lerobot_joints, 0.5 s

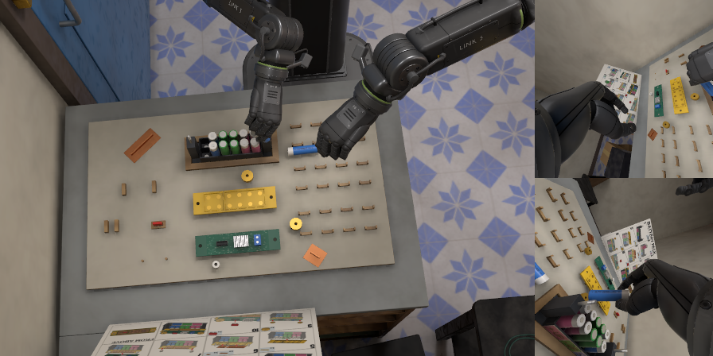R joints -4 13 -34 118 -40 -74 23, 444 -153 145, 27 -47 -84, 96 12 24, 4, tips 8 28 104, 16 51 106, 5 38 53, -9 36 47, -18 35 43. L joints 77 32 -90 102 57 -40 20, 543 -19 281, 19 -11 -98, -52 83 -20, 11, tips 12 -23 105, 13 -56 106, 5 -37 62, -8 -34 55, -18 -33 50. Torso joints 924. Base. Camera 960 -101 1364, -32 -3 -95, 7 100 -6
{"right_j1.pos": -4.5, "right_j2.pos": 13.2, "right_j3.pos": -33.6, "right_j4.pos": 118.2, "right_j5.pos": -39.9, "right_j6.pos": -74.1, "right_j7.pos": 23.5, "right_grip.pos": 5, "right_thumb_x.pos": 8.3, "right_thumb_y.pos": 28.2, "right_thumb_z.pos": 104.1, "right_index_x.pos": 15.6, "right_index_y.pos": 51.1, "right_index_z.pos": 105.9, "right_middle_x.pos": 5.5, "right_middle_y.pos": 38.2, "right_middle_z.pos": 52.5, "right_ring_x.pos": -8.6, "right_ring_y.pos": 36.0, "right_ring_z.pos": 47.1, "right_little_x.pos": -18.3, "right_little_y.pos": 35.5, "right_little_z.pos": 42.9, "left_j1.pos": 77.4, "left_j2.pos": 32.5, "left_j3.pos": -89.7, "left_j4.pos": 101.6, "left_j5.pos": 57.4, "left_j6.pos": -40.2, "left_j7.pos": 20.4, "left_grip.pos": 14, "left_thumb_x.pos": 12.5, "left_thumb_y.pos": -22.8, "left_thumb_z.pos": 104.8, "left_index_x.pos": 13.0, "left_index_y.pos": -56.1, "left_index_z.pos": 105.7, "left_middle_x.pos": 5.4, "left_middle_y.pos": -36.6, "left_middle_z.pos": 62.0, "left_ring_x.pos": -8.0, "left_ring_y.pos": -34.1, "left_ring_z.pos": 55.5, "left_little_x.pos": -17.7, "left_little_y.pos": -33.0, "left_little_z.pos": 50.2, "t1.pos": 923.5, "forward.pos": 0.0, "left.pos": 0.0, "turn_left.pos": 0.0}

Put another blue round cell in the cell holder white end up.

{"right_j1.pos": -9.9, "right_j2.pos": 14.2, "right_j3.pos": -20.3, "right_j4.pos": 119.5, "right_j5.pos": -39.0, "right_j6.pos": -70.8, "right_j7.pos": -1.2, "right_grip.pos": 0, "right_thumb_x.pos": 17.3, "right_thumb_y.pos": 47.7, "right_thumb_z.pos": 96.9, "right_index_x.pos": 16.5, "right_index_y.pos": 32.0, "right_index_z.pos": 97.6, "right_middle_x.pos": 5.4, "right_middle_y.pos": 38.2, "right_middle_z.pos": 52.4, "right_ring_x.pos": -8.7, "right_ring_y.pos": 36.2, "right_ring_z.pos": 46.9, "right_little_x.pos": -17.8, "right_little_y.pos": 34.7, "right_little_z.pos": 43.6, "left_j1.pos": 77.4, "left_j2.pos": 32.5, "left_j3.pos": -89.7, "left_j4.pos": 101.5, "left_j5.pos": 57.4, "left_j6.pos": -40.2, "left_j7.pos": 20.4, "left_grip.pos": 14, "left_thumb_x.pos": 12.4, "left_thumb_y.pos": -22.7, "left_thumb_z.pos": 104.8, "left_index_x.pos": 12.9, "left_index_y.pos": -56.0, "left_index_z.pos": 105.7, "left_middle_x.pos": 5.4, "left_middle_y.pos": -36.5, "left_middle_z.pos": 62.0, "left_ring_x.pos": -8.0, "left_ring_y.pos": -34.2, "left_ring_z.pos": 55.6, "left_little_x.pos": -17.5, "left_little_y.pos": -33.0, "left_little_z.pos": 50.2, "t1.pos": 923.7, "forward.pos": 0.0, "left.pos": -0.1, "turn_left.pos": 0.0}
